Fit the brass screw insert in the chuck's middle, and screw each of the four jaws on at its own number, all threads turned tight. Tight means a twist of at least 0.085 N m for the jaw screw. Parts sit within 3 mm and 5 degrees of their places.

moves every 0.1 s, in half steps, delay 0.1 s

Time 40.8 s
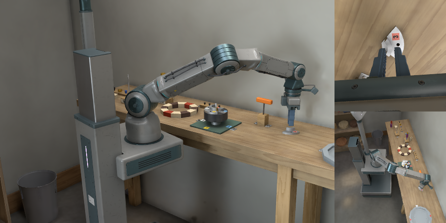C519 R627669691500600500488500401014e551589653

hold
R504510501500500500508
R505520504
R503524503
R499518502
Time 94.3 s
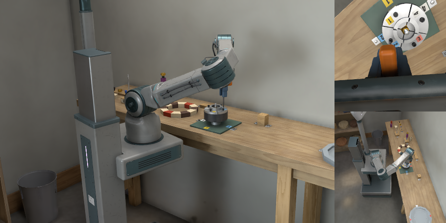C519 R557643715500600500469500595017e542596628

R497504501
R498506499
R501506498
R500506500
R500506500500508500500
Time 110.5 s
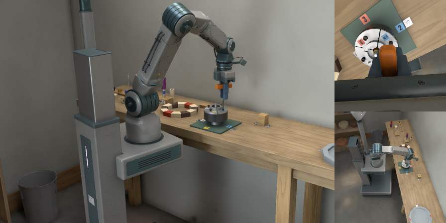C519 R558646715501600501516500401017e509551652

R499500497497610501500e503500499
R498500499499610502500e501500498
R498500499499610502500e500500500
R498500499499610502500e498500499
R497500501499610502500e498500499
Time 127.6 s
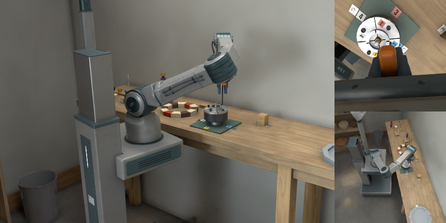C519 R557642723500600500597500523017e547596636

R498500510500394500500e520530514
R498500510501394498500e507504511
R496500509502394501500e503498510
R498500510502394501500e503496510
R498500510502394501500e507504511
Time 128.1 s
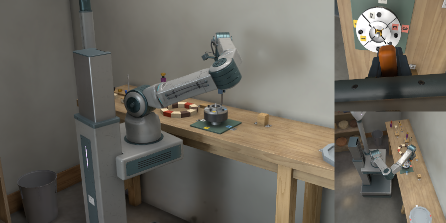C519 R556642725500600500535500594017e550599639

R498500510500394500500e505500510
R498500510500396500500e503496510
R498500510502398501500e504500508
R499498508502402501500e504502508
R500502506501424498500e500494506
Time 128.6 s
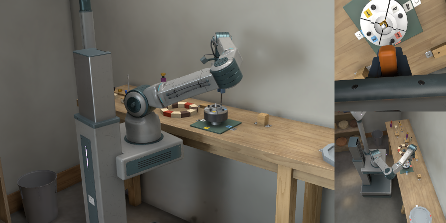C519 R556642728500600500444500583017e551599641

R498504506501450498500
R499508502500474500500
R502508501
R500506500500498500500
hold
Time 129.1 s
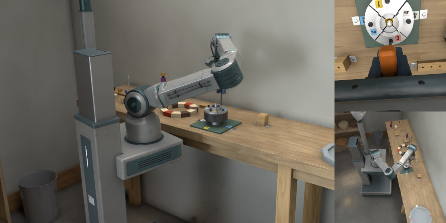C519 R556644729500600500426500567017e552600642

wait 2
R500500500
R500502500
R500504500500502500500
R500506500
R500508500
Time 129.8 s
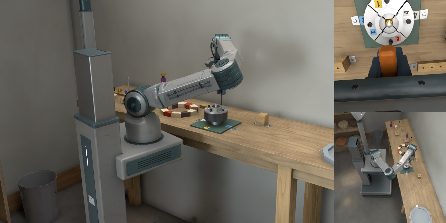C519 R556644729500600500426500567017e552601642

R500510500500508500500
R500506500500546500500
R499506502498586499500
R499506502498606499500
R499504502498612499500
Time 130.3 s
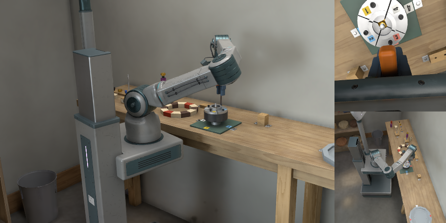C519 R556645729500600500470500595017e548593641

R499504502500612500500e471450502
R499504502498612499500
R499504502497612501500
R499504502497612501500
R502504501500612500500
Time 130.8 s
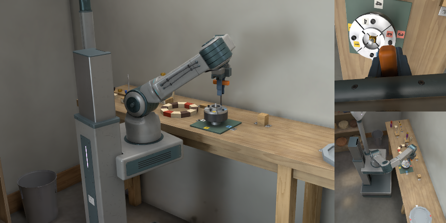C519 R556645729500600500566500576017e539578644

R502504501498612499500
R502504501498612499500
R502504501498614499500e457448524
R503504499498614499500
R503504499497612501500
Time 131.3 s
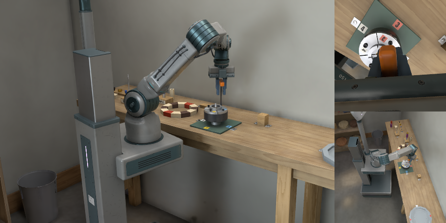C519 R556645730500600501598500483017e528564650

R501504498497612501500
R501504498498612499500
R501504498496612499500
R501504498496612500500
R501504498497612501500e472478528
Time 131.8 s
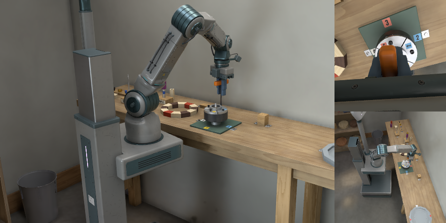C519 R557645730500600500536500407017e515552661

R499504497497612501500e493494508
R499504497497612501500e501500498
R499504497497612501500e503502497
R499504497498612499500e503502497
R498504499500612500500e497498501
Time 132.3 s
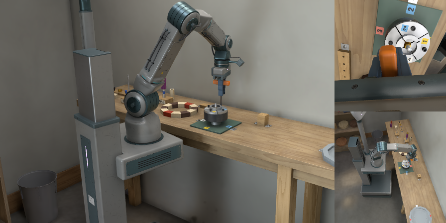C519 R557645729501600500439500421017e514551661

R498504499499614502500e497498501
R498504499497606501500e493496508
R500504500498566499500
R500504500500526500500
hold
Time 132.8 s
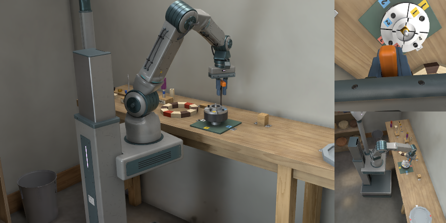C519 R556645729500600500402500479017e512550663

hold
R499492502e502502494
R499482502500492500500e509506482
R501484503502454501500e530522464
R504494501502414501500e548536456
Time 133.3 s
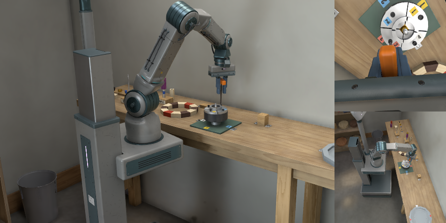C519 R556643729500600500406500466017e515552659

R504500501503394499500
R501500503503390499500e553546460
R499500502501390498500
R501500503500390500500
R499500504500390500500e552558475
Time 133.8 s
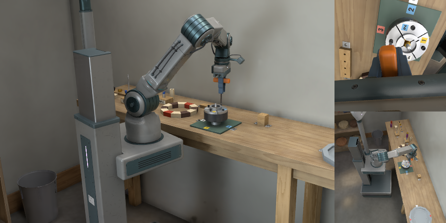C519 R557643729500600500478500402017e528564649

R499500504502390501500
R499502502502390501500e539546482
R499500504502390501500
R497500503502390501500
R497502501502390501500
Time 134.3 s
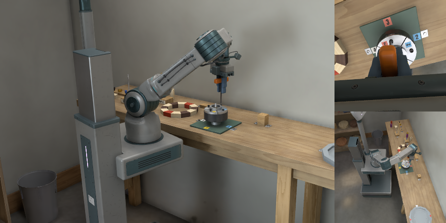C519 R557643730500600500572500430017e539578644

R496502500503390499500e537558493
R496500500501390498500
R498500499500390500500e535558498
R498500499500390500500
R498502499502390501500e531558503
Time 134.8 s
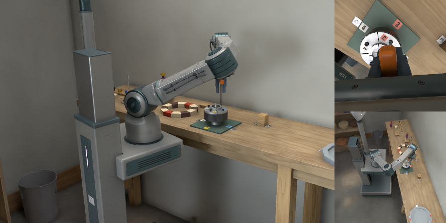C519 R556643730500600500597500525017e548593643

R496502499502390501500
R499502497500390500500
R499502497500390500500e506514500
R499500497500390500500e501504498
R500500496502390501500e495494496
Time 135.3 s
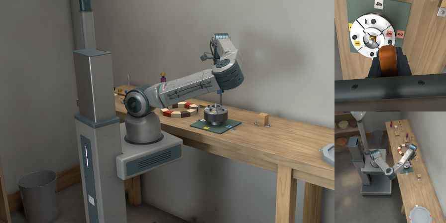C519 R555643729500600500520500598017e552601643

R501502498502390501500e499500497
R503502499502390501500e499500497
R503502499500388500500e499498497
R503500497500396500500e500500496
R501500498500436500500
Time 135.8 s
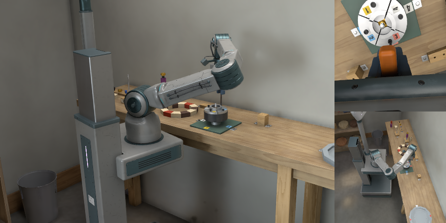C519 R556644729500600500435500576017e552601642

R500500500500476500500
hold
hold
R500502500
hold
R499504497500498500500
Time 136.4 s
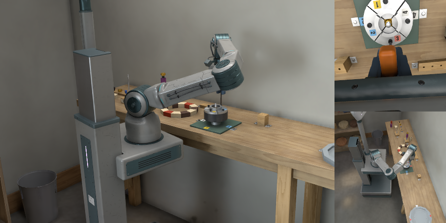C519 R556644729500600500428500569017e552602642

R499506497
R500506500
R499506502500508500500
R499504502500546500500
R497502501501586498500
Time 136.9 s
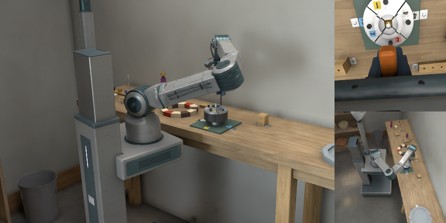C519 R556645729500600500431500573017e552600642

R499502502500606500500
R499502502498610499500e475450499
R499502502498610499500
R499502502498610499500
R499502502500612500500
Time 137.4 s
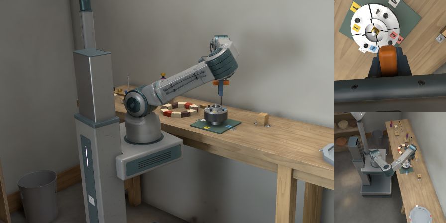C519 R555645729500600500522500598017e544586642

R501500503500612500500
R501500503497610501500e467448515
R501500503497610501500
R501500503498610499500
R502500501498610499500
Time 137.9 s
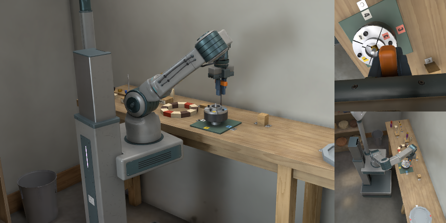C519 R556646730500600500595500532017e534571646

R502500501498610499500
R503500499498610499500
R503500499498610499500
R501500498497610501500
R501500498497610501500
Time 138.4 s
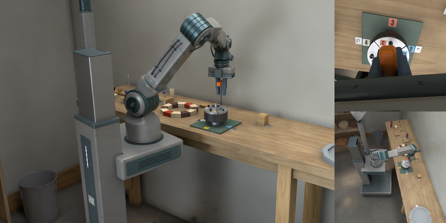C519 R557646730500600501577500436017e521557655

R501500498497610501500
R501500498497610501500e471476527
R499500497497610501500e484488515
R499500497497610501500e493494506
R499500497498610499500e500498500
